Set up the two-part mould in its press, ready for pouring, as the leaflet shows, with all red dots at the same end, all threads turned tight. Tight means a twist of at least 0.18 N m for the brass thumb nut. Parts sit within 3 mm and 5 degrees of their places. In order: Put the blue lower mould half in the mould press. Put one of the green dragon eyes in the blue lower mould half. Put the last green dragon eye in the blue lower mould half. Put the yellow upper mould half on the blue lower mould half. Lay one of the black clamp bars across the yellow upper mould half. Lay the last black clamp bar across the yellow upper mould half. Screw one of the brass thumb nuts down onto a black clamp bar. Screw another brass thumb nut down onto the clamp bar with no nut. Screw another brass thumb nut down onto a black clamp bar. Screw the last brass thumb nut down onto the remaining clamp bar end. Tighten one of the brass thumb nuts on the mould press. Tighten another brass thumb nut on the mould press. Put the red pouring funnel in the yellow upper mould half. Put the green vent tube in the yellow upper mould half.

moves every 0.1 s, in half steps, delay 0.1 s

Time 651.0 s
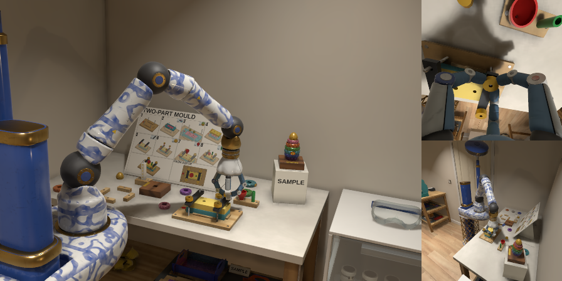C517 R522658613499600501583502444019t500480632i513510631m487512632e462553581

hold
Rt500512492i489495492
R496500499500506500500
R496500499500522500500
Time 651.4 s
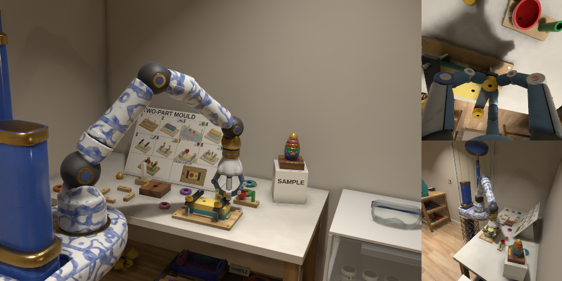C517 R522659613499600501582502443019t500480632i513509631m486512632e462553581

R498498499500532500500
R496498501498522500500t500513492i488496492m510480487
hold
R496498501500502500500
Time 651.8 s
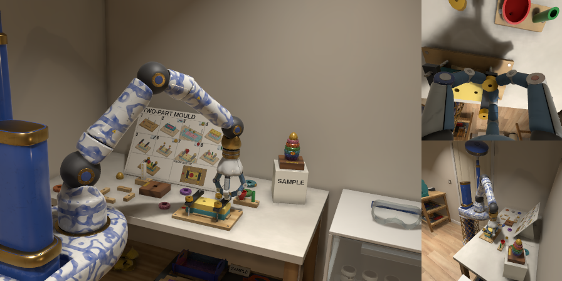C517 R522659613499600501573501432019t500480632i513509631m487512632e461553582

hold
R498500500500500500500
hold
R498498500i489496493m509479487
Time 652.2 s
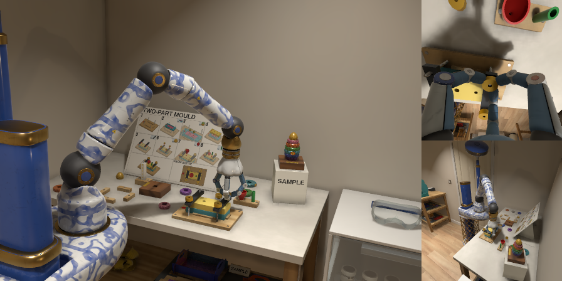C517 R522659613499600501573502432019t500480632i513509631m487512632e461553582

hold
R500500500500500500500
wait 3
R498498500500504500500t500512493i491497495m511484488
R496498501500506500500t500505497i496499498m504492496
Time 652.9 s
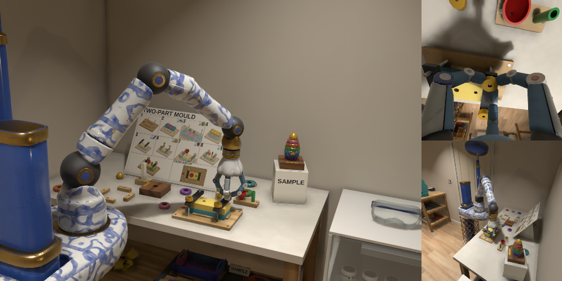C517 R522659613499600501574502433019t500480632i513509631m487511632e461553582

R496498501500506500500t500499500i499500500m500499500
Ri500501500m499500500
Rt500498500i501501500m498499500
R498498500t500498499i501501499m497499499
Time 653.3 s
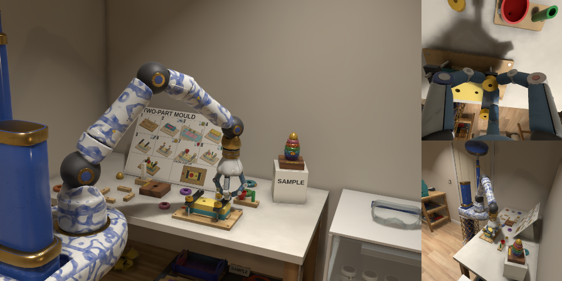C517 R522658613499600501572502430024t500478632i515510632m486514633e461553582

R498484500500496498500t500495500i504502499m495500499
R497470505501486496500t500494501i509505500m490502500
R493464520506464484500i509505501m490502500
R490470535511442470500i506503501m494501500
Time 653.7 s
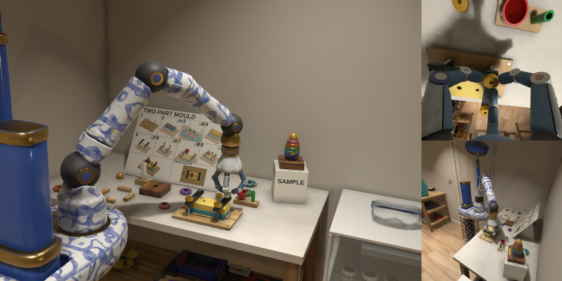C517 R521654614501600502577500436035t500473632i521513631m479514632e457550581

R486482545511426460500m498500500
R485494549507418459500
R488504550498412467500
R489508550489410478500
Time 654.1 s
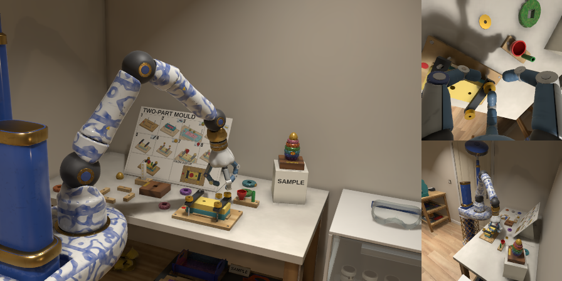C517 R519651624524596515597479485042t500471633i525515632m475515632e450544577

R489510550481408482500
R489512550480408484500
R489516548477410491500
R491518547473410498500
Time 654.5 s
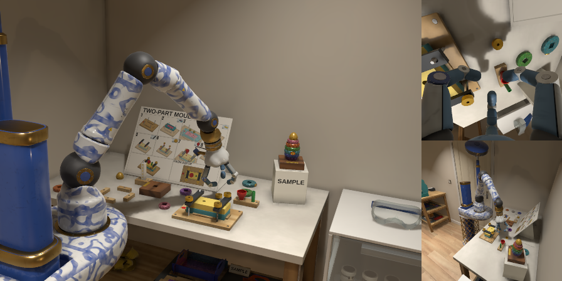C517 R517654635524595519580469551042t500471633i525515632m475515632e455547579

R493522547469414509500
R495528547467420518500e570568532
R497536538470432522500
R498540525478446520500
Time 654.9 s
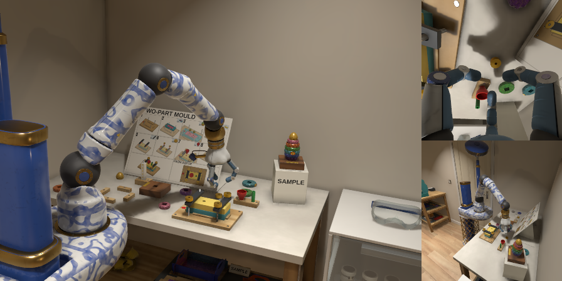C517 R515659644508599507536490593042t500471633i525515632m475515632e468560585

R497536513488466511500
R499528504497484503500
R498514500
hold
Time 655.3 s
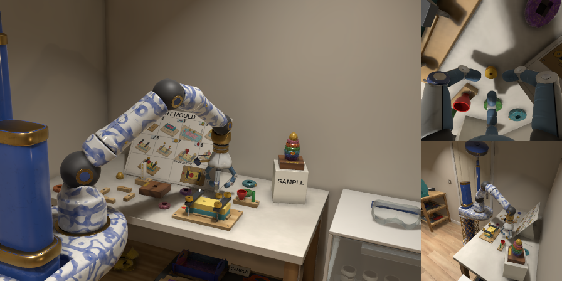C517 R515666646500600500516500599042t500471633i525515632m475515632e472567588

hold
hold
R502510500
R502522500
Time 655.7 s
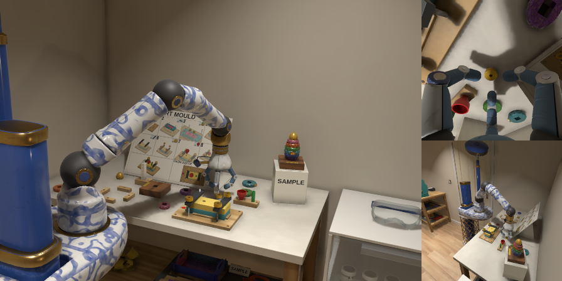C517 R515667646500600501516499599042t500471633i525515632m475515632e472567588

R502530500
R501532498
R500526498
R500516500
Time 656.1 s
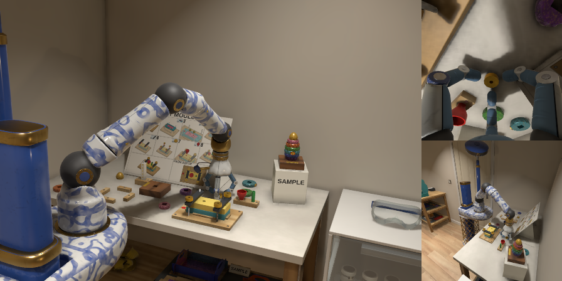C517 R515673646500600501516499599042t500471633i525515632m475515632e474570590

R500506500
hold
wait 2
Rt500506500i496498501m504498501
hold
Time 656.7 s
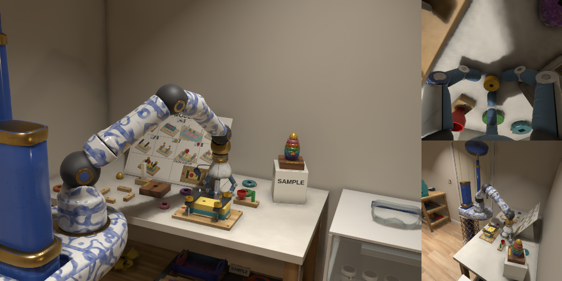C517 R515674646500600501516499599041t500471633i525515632m475515632e474570590

Rt500505500i496497500m504497500
Rt500503500i496497500m504497500
Rt500502500i496497500m505497500
Rt500502500i496497500
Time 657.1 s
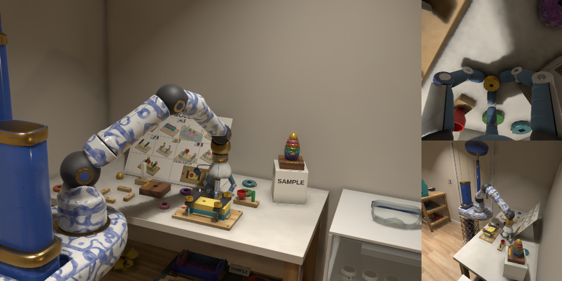C517 R515674646500600501516499599029t500478633i520511633m480512633e474570590

Rt500503500i495497500m505497500
Rt500504500i495498500m505497500
Rt500500499i499500499m501499499
Rt500501498i496498497m504498497
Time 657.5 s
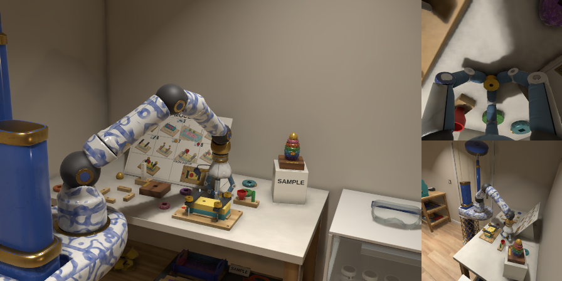C517 R515674646500600501516499599023t500480633i516509634m483510634e474570590

Rt500503497i494496495m507496495
hold
hold
hold
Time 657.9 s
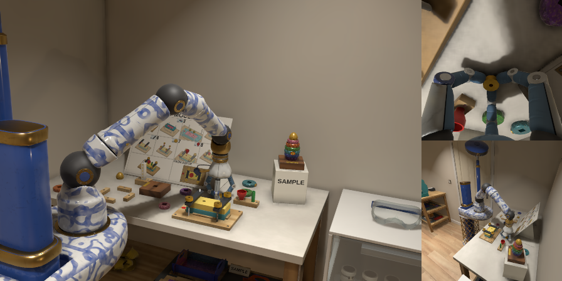C517 R515674646500600501516499599021t500480632i516508632m484509633e474570590

R500486500500498500500i494498497
R500474498502492500500
R494460491504476493500
R488452484509456486500
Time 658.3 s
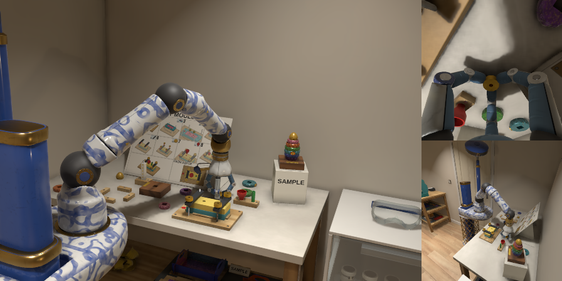C517 R515670646501600502512498599021t500480632i516509632m484509633e472566587

R482448476513438476500
R476454469512428472500
R473458465505422476500
R473462465495418481500
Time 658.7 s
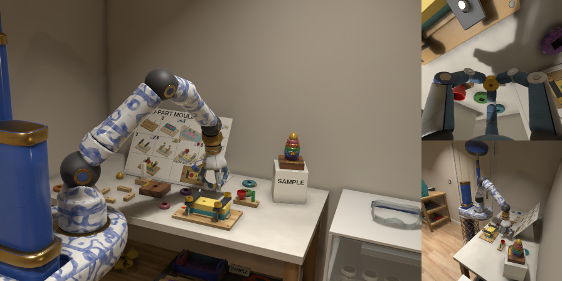C517 R511660641515598513465493593021t500480632i516509632m484509633e464552575

R473466465488416484500e482470445
R473466465485416487500
R475468463482416492500
R473472463479416497500
